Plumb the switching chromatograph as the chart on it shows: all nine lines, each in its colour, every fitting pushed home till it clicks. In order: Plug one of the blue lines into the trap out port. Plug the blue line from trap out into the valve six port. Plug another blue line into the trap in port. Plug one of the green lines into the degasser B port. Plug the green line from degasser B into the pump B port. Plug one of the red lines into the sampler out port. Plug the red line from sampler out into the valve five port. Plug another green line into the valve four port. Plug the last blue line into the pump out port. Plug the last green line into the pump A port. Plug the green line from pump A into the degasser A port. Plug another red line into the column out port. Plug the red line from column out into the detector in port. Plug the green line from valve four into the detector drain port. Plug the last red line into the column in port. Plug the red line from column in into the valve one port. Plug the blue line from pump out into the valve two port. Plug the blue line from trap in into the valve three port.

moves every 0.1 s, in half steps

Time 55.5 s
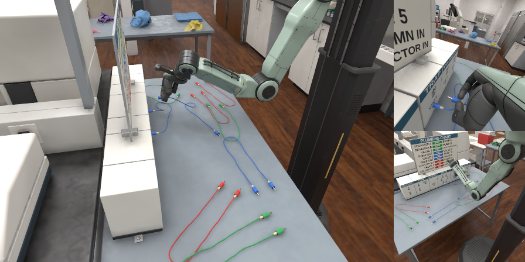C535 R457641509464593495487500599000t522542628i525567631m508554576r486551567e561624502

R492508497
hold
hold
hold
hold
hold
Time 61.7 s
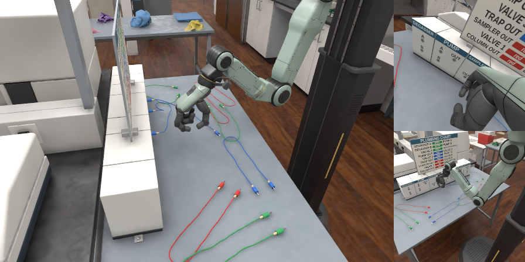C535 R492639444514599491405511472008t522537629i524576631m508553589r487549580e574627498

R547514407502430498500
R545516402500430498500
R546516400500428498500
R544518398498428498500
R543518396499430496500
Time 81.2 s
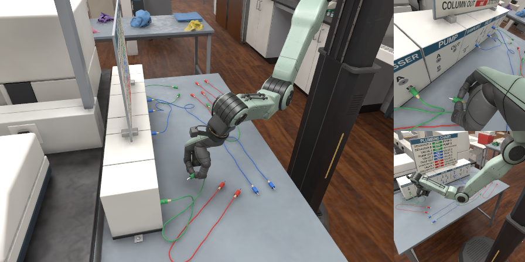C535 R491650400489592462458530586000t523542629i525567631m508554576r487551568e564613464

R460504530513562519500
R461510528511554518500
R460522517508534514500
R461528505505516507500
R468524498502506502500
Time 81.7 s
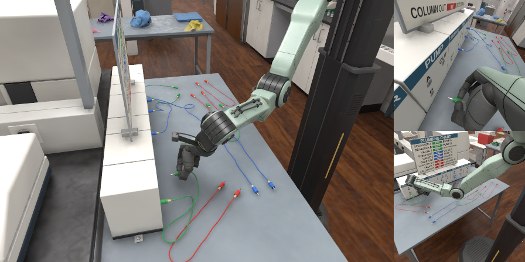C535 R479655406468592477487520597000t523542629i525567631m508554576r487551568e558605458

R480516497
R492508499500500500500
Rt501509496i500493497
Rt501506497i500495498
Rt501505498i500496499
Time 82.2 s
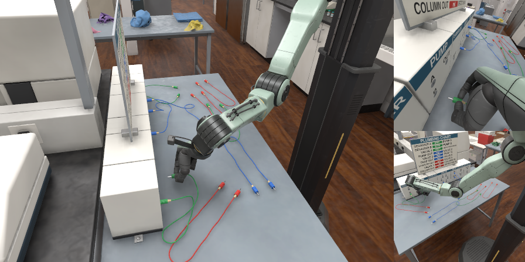C535 R477657405468592477488520597000t523542629i524567631m508554576r487551568e556604456

Ri501496498
R498500500
R494500499500502502500
R486500498
R477500494500502502500
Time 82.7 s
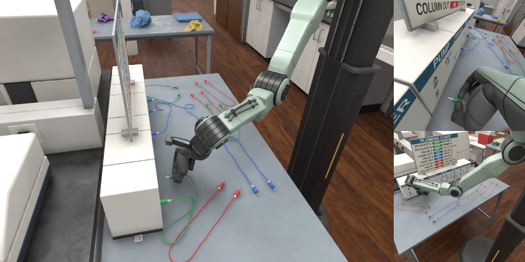C535 R475657405467591477488520597000t524542629i525568632m508554576r487551568e556603456

R469500491500504502500
R473500493
R479498494t500506497i501494497
R484500497t500505498i501495498
R488500498i501495497
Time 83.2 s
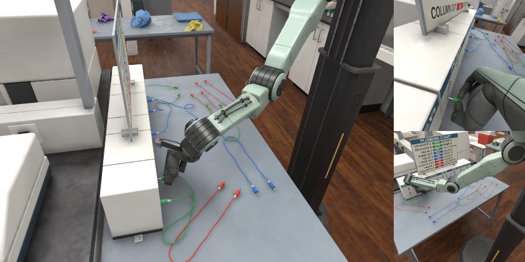C535 R469657403466591477490520597000t523542629i525568632m508554576r487551568e550596452

R492500499
R494498499
hold
Rt501505497
Rt502506497i501494497
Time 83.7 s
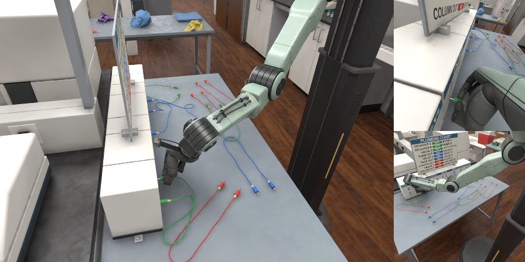C535 R468657403466591477490520597000t522542629i525567631m508554576r487551568e550595452

Rt502507497i501493497
Rt502510495i501490495m500500501
R498500500500498500500t503517491i503484491m500500502r500500501
R498500502500494500500t504523487i505480487m500500501
R494500501i505480486
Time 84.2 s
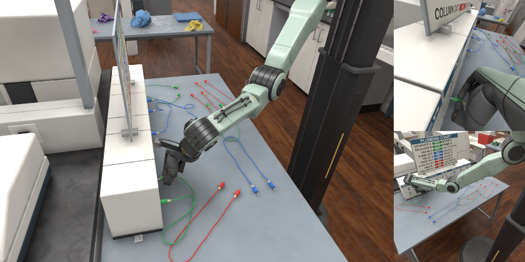C535 R468657403466591476487520597000t523542629i525567631m508554577r487551568e550596452

R488500500t504524486i505479486m500500499r500500499
R482498499
R478498498
R476498498
R474498497
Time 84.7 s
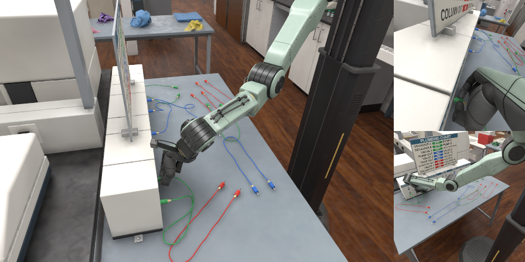C535 R465657402466591477487520597000t521543628i524567631m508554576r487551567e548593451

R476498496
Rt504522487i505477485
hold
hold
Rt503512494i503488493
R488500498t501500500i500499500
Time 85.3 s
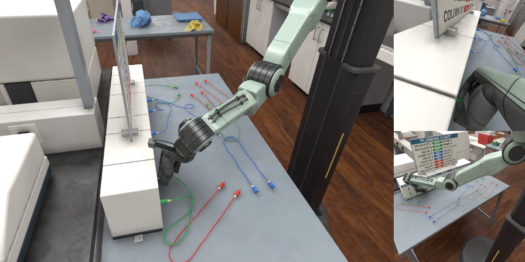C535 R464657402466591477487520597000t519543628i525567632m508554576r487551567e547592451

Rt501499500i499500500
Ri498501499
Rt501499500
R496500497t501498500i500502500
Rt501494500i499506500m500500501r500500501
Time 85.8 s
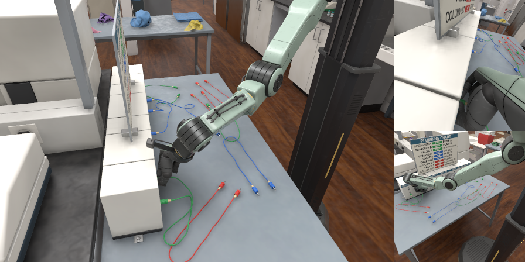C535 R463657402466591476487520597001t520541628i524569631m508554576r487551567e547591450

Rt501494500i499509500m500499506r500498506
Rt501497501m500500507
Rt502499501i500505500m500500507r500499506
R500500500i500501499m499500509r500499508
R502502500t502501500i500497499m499499506r500499506
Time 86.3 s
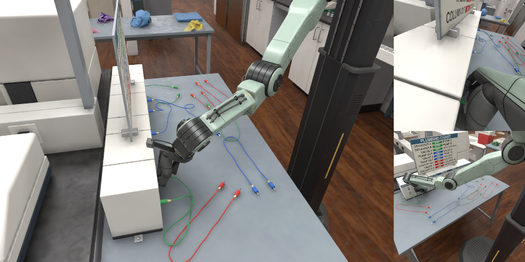C535 R463657402466591476487521597009t521537628i524578631m508553585r487549576e547591450

R504500503t502505498i501493497m500499501r500500502
R508498503t502510496i502489496m500500496r500500496
R513490506t502512495i502488495m500500496r500500496
R521476510t501508496i501493497m500500496r500500497
R529464511500498500500t501506498i501496499m500500498
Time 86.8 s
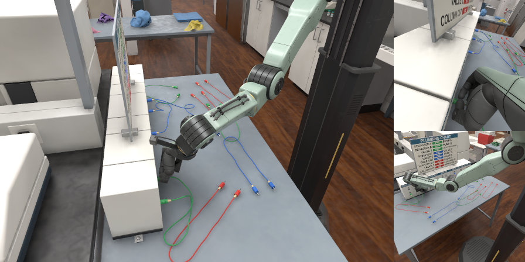C535 R466654403466591476487521597000t524548624i526565626m508552584r487549575e549596452

R537454510498494498500t499496502i499505502m500500502r500500502
R538452505497482491500t499490504i498510504m500501504r500500504
R531462495496464485500t499488504i498511504m500502504r500500505
R524472488496448479500m500500503r500500503
R520480487496438477500m500500502
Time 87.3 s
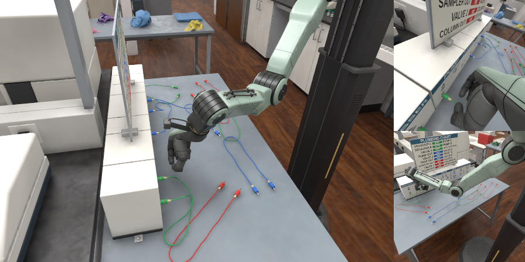C535 R475644403479593468470525592007t523538628i524575630m508554587r487549579e554604459

R520484489496434479500
R524488490495432483500m500500501
R528488493496432485500
R529490495498430486500
R527492495498430487500
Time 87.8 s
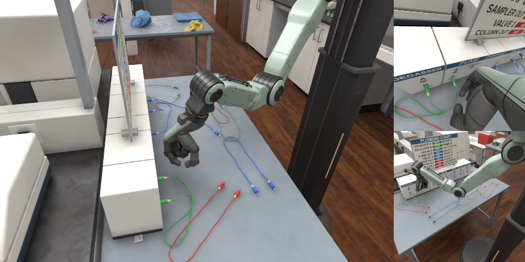C535 R484640400521592466423537552010t522536629i524577630m508553589r487549580e554608464

R527496495498430489500
R530498493497430491500
R530498493497430493500
R528500493499430494500
R528502493499430494500
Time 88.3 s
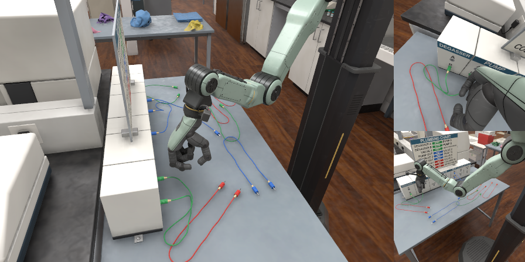C535 R493639399544589489410544493010t522536629i524577630m508553589r487549580e552608467

R526504492497430493500
R524504490495430493500
R524506488493430495500
R524508488493430495500
R524510488491432492500
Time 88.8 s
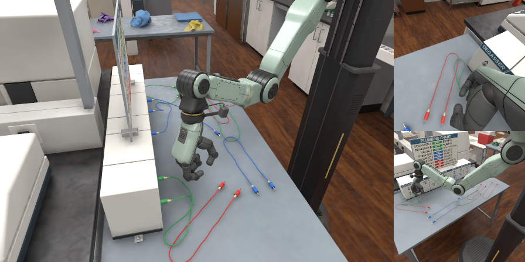C535 R500640398548587514433546442010t522536629i524577630m508553589r487549580e549605465

R522512488489432492500
R522514488487432492500
R524516488485432491500
R525516486481434491500
R527518486477434490500
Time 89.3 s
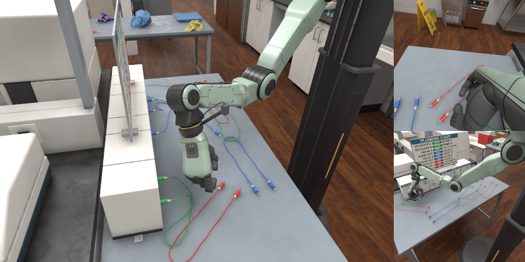C535 R507645394536587534493539408010t522536629i524577630m508553589r487549580e545600461

R526520488476436488500
R528524491474438487500
R530526493470440487500
R532528493466444484500
R529534495472456485500
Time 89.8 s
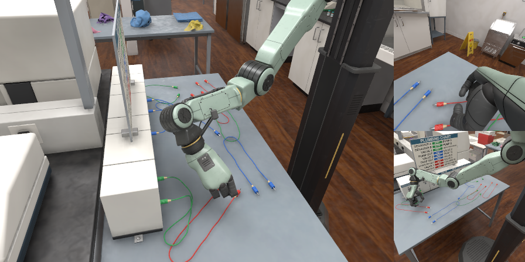C535 R514651392528591531546515413010t522536629i524577630m508553589r487549580e541593457

R519544497479470490500
R510544500489484494500
R504530501494494497500
R500516502
R500506502
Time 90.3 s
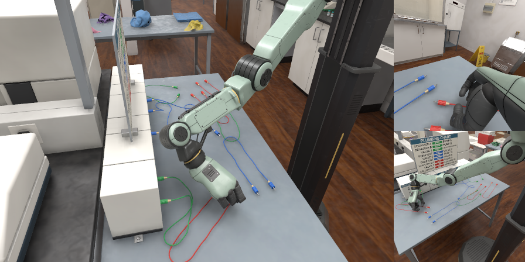C535 R518661391529593524564500423010t522536629i524577630m508553589r487549580e538588455

hold
hold
hold
hold
R509502508
R522508516
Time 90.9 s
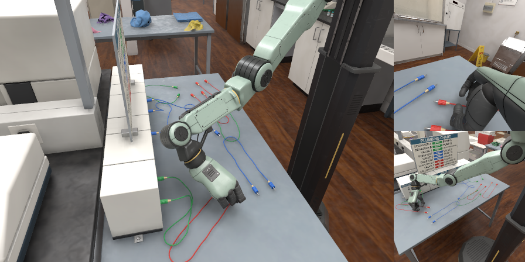C535 R518661392529593524564500423010t522536629i524577630m508553589r487549580e540590456

R532520526502498500500
R536528529502496500500
R526536523
R514538511
R505528505
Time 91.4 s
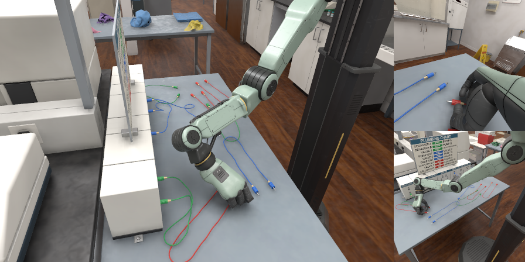C535 R525669397528593525565501424010t522536629i524577630m508553589r487549580e547601461

R500516500t500502500i500498500
R498508500t500505500i501495500
Ri500495500
Ri500495500
Ri500495500
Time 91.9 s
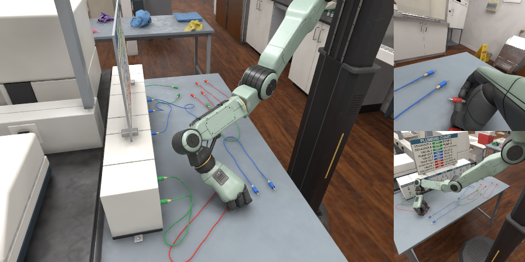C535 R525671397528593525565501424003t523540628i524572630m508553589r487549580e546600461

R502504500
Rt499499500i500500501
Rt499500499i500499499
Rt500503498i501497498m500500497r500500497
Rt500505498i501495497m500500496r500500496
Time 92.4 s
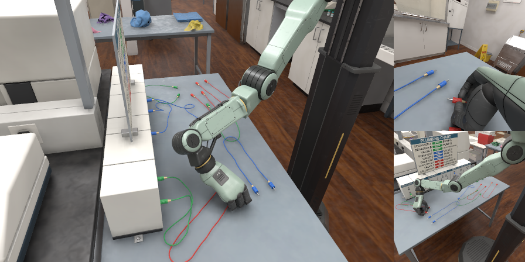C535 R525671397528593525565501424002t523540628i524569630m508553589r487549579e546600461

hold
Rt500506499i501495499m500500496r500500497
Rt500507498i501494498m500500496r500500497
R502498500t500508497i501493497r500500497
R502492500m500500496r500500497
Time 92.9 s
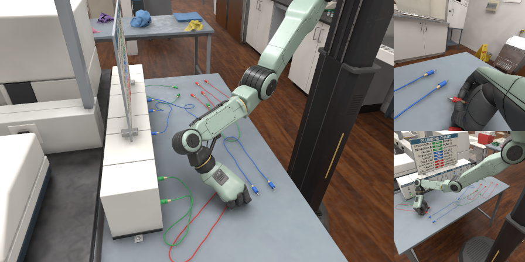C535 R525671397528593525565501424000t523541628i525567630m508553582r487549573e546600461

R502480500i501493497r500501497
R500466500t501505499i501496499m500500496r500501497
R495454503504506501500t500504499m500500497r500501497
R490448508510514504500m500501497
R481460515521528510500t501506497i501495497r500501498
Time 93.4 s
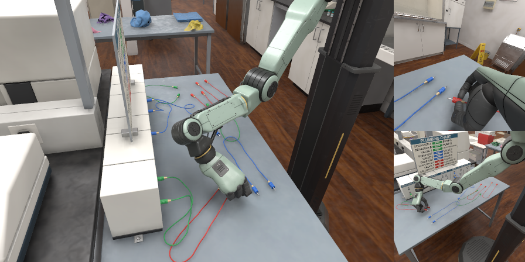C535 R525662398528593526562503422000t523541629i525568631m508553577r487550569e548603463

R472474523530542513500t501507497i501494497r500502499
R469482529534552516500t501508496i501493496
R466486531536558516500i501492496
R468490531532562516500t501509496
R470492531527564517500
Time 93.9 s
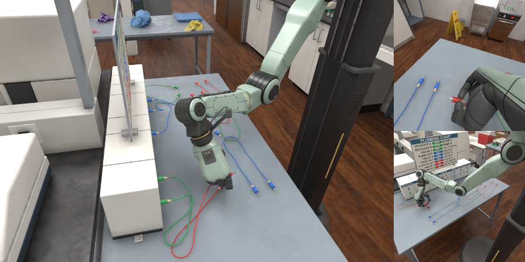C535 R516655406532587539514536408000t523542628i525567630m508554576r487552568e552609469

R472492534526566517500t501510495i502491496
R470490533524566514500
R470492531520566514500
R472494532518568515500
R472492532516568515500
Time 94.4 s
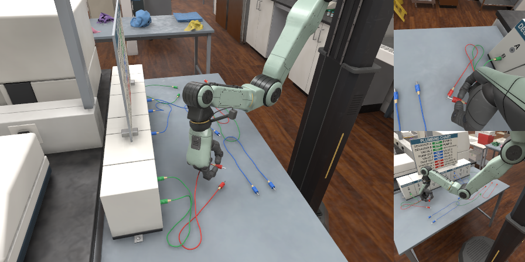C535 R508653415544584531452551429000t523542629i525567630m508554576r487552568e557615475

R474492534514568515500
R472494532511570516500
R472496532509570516500
R472494530507568516500
R472494530507568516500
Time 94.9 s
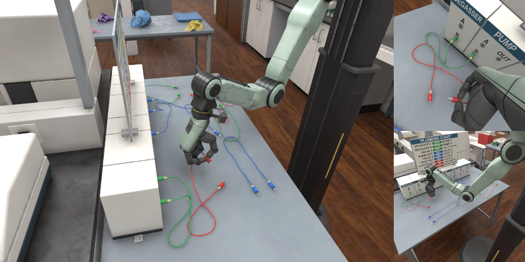C535 R501651423545589508413546480000t523542629i525567630m508554576r487552568e561619480

R471496529507570517500
R471498529505570519500
R471498527503568519500
R469496527502568521500
R469496529504568523500
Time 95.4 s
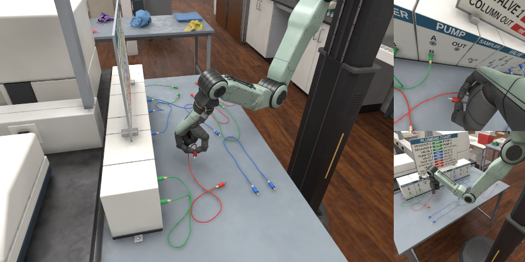C535 R493650429530595487412532536000t523542628i525567630m508554576r487552568e564620481

R469498529504566525500
R469500529503566527500
R471500529503566529500
R472502530505564531500
R472502530504562533500
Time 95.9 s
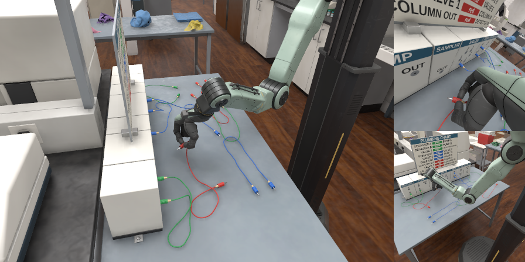C535 R482650437494598481446513583000t523542628i525567631m508554576r487552568e565620479

R472506530504556533500
R471510525505548531500
R467520515504534521500
R463528502505520509500
R468526498
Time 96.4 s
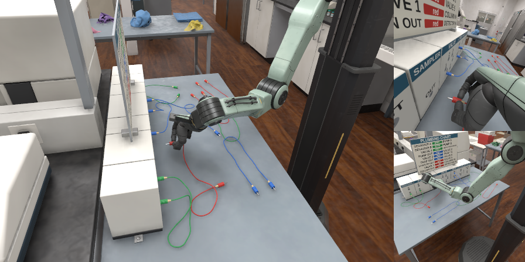C535 R472654444463593495486500599000t523542628i525567631m508554576r487552568e562617475

R478518496500502500500
Rt502510496
R500500500500500500500t502508496i500493496
Rt502505498i500496498m500500499r499500499
Rt501504498
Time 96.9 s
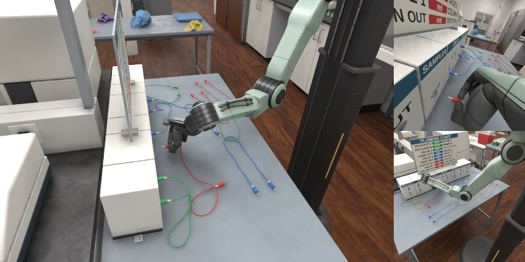C535 R469656443463593496487500599000t524542628i525567631m508554576r487552568e560616474

hold
hold
R494500499m500500501
R486502498500500498500
R477502494
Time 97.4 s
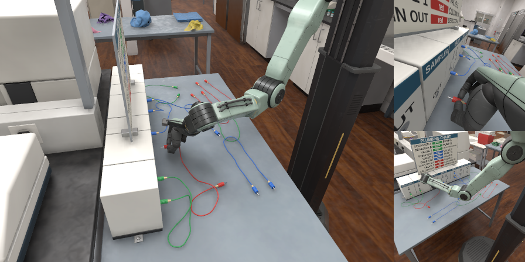C535 R468657443463593496487499599000t524542628i525567631m508554576r486552567e559615473

R471502493498498498500
R474502496
R480498497
R487498496
R490500496r500500501
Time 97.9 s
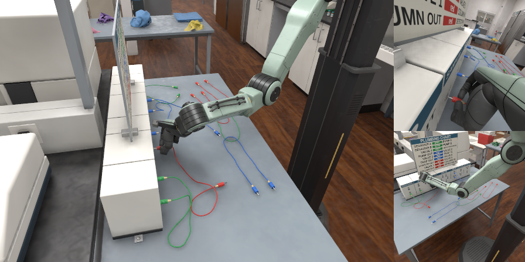C535 R461657441465593495486500599000t524542629i525567631m508554576r486552567e554611471

R494500499
R494498499
hold
Rt501505498i501495498
Rt501506497i501494497
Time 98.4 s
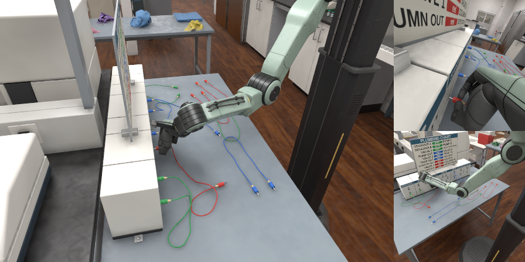C535 R460657441465593495486500599000t524542628i525567631m508554576r486552568e553611471

Rt501507497i501493497
Rt501510496i502490495
R498500502500496500500t502517491i503484490m500500501r501499501
R498500502500494500500t503522487i505480486
R492500501500496500500t503522487i504479486r501500500
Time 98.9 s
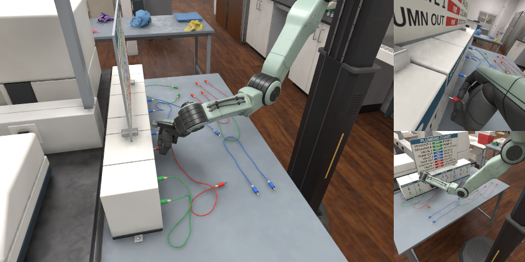C535 R460657441465593494485500599000t524542629i526567631m508554577r486551568e554611471

R489500496t503523487i504478485m500500499r500501499
R482498497i505479486
R478498496500500500500
R476498496
R474498496
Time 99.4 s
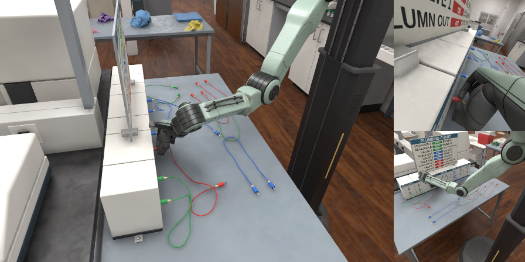C535 R458657440465593494483500599000t523543629i524567631m508554576r487552568e552610470

hold
R485498495t503522487i505478485
hold
hold
Rt502512494i502488493
Rt501500500i500499500
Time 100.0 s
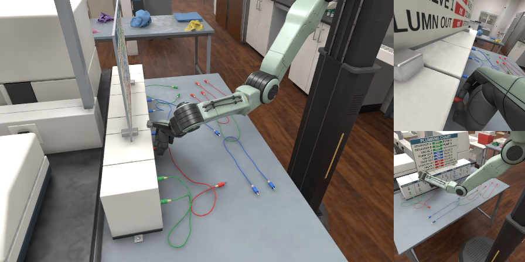C535 R457657440465593494484500599000t520544628i524568632m508554576r487552568e551609470

R490500498t501499500i500501500
R496500499
R506500501t501499500i500501500
R514494500t501498500i500501500
R522480504t500494500i499505499m500500501r500500501
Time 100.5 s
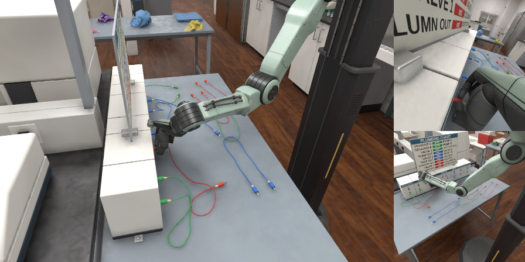C535 R458656440465593494483500599002t522541628i524570632m508554576r487552568e552610470

R528464505500498500500t500498500i499503499m500499504r500499503
R538454505499492496500t500496500i499505499m500499506r500498505
R544452502497486491500t500496500i499505499m500499508r500499506
R542460491497468483500t500496500m500500507r500499506
R538474478496450475500t501499500i500502500m500500506r500499506
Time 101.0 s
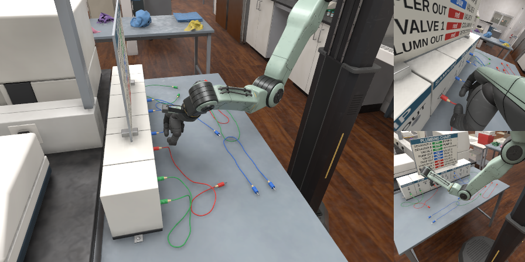C535 R469644439475596486465505594011t522535628i523577630m508553585r487550575e558615474

R537484474495438473500m500500504r500498505
R537488474495432473500t500501500
R539490476498430475500m500500502
R539492476500428480500
R539496476501428482500
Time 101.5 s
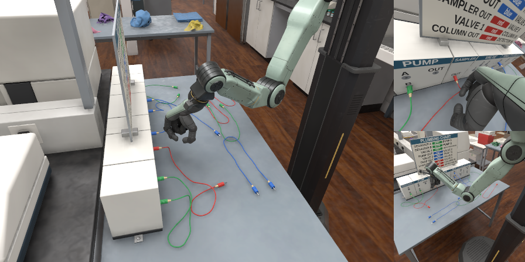C535 R481642432510597480418520554010t522536628i524577631m508553589r487548579e561619480

R539496476503428484500
R535498476503428484500
R533498475502428486500
R529500475502426488500
R527502474502426490500
